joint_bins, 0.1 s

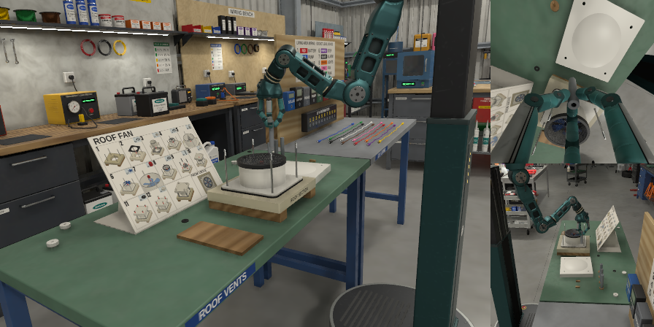R joints -32 13 115 -22 -93 -154, 438 175 1027, 1 -1 -100, -100 4 -1, 12, tips 0 -13 152, 13 8 152, -12 7 152. Torso joints 813. Base. Camera -268 1293 1233, 58 -77 -26, -81 -58 -6

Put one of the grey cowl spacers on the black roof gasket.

117 126 139 129 120 123 0 128 128 128 128 128 128 128 128 128 128 128 128 128
